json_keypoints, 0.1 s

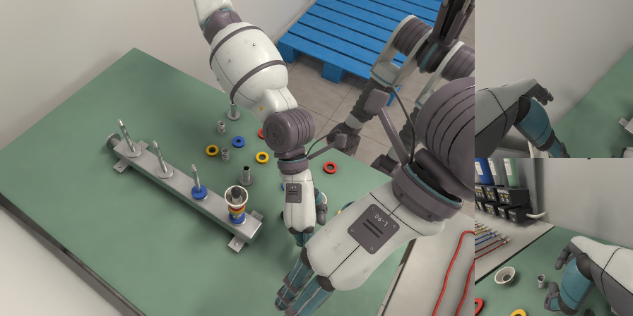R 582 160 48, -23 40 -89, 87 50 0, 19, tips 24 31 133, 25 86 135, 8 54 93. L 729 242 323, 0 0 -100, -100 0 0, 119, tips 21 13 152, 30 -130 154, 6 -130 154. Base. Camera 900 271 794, -35 -43 -83, -77 64 -2
{"right": {"points": [610.2, 111.7, 154.9, 565.6, 150.0, 48.5, 599.0, 169.4, 48.5], "thumb": [24.2, 31.2, 133.4], "index": [25.2, 85.7, 135.0], "middle": [8.4, 54.5, 93.0]}, "left": {"points": [729.5, 241.8, 442.9, 660.0, 241.8, 322.9, 799.0, 241.8, 322.9], "thumb": [21.3, 13.5, 151.9], "index": [30.0, -129.6, 153.6], "middle": [5.8, -130.1, 154.5]}, "base": [0.0, 0.0, 0.000]}

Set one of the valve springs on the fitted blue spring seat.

{"right": {"points": [608.9, 114.0, 155.2, 564.4, 152.2, 48.7, 597.8, 171.6, 48.7], "thumb": [24.1, 31.3, 133.4], "index": [24.8, 85.8, 135.0], "middle": [8.4, 54.5, 93.1]}, "left": {"points": [729.5, 241.9, 442.6, 659.9, 242.0, 322.6, 798.9, 241.9, 322.6]}, "base": [-0.1, -0.1, 0.000]}
